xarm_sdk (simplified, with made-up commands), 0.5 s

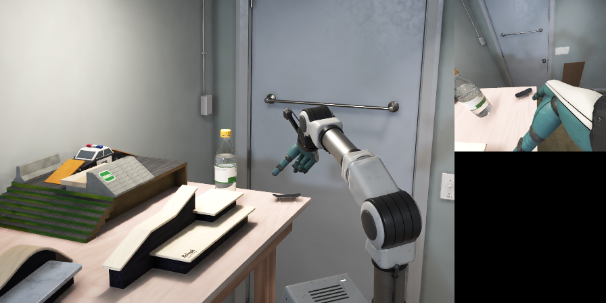R 663 -233 147, 59 17 -79, 8 -98 -15, 72, tips 15 -12 123, 16 105 124, 6 44 74, -10 40 67. Camera -313 1152 607, 64 -74 -23, -76 -65 0
arm.set_servo_cartesian([663.3, -233.4, 147.1, -169.1, -36.5, -1.8])
arm.set_gripper_position(637)
arm.move_thumb(15.1, -12.3, 123.0)
arm.move_index(15.6, 105.5, 123.8)
arm.move_middle(5.9, 43.9, 74.0)
arm.move_ring(-10.2, 39.8, 66.5)

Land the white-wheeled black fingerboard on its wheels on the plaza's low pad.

arm.set_servo_cartesian([697.5, -289.7, 129.4, -173.7, -31.5, -19.9])
arm.set_gripper_position(636)
arm.move_thumb(14.9, -12.0, 123.1)
arm.move_index(15.8, 105.6, 124.2)
arm.move_middle(6.0, 43.9, 73.9)
arm.move_ring(-10.2, 39.8, 66.4)
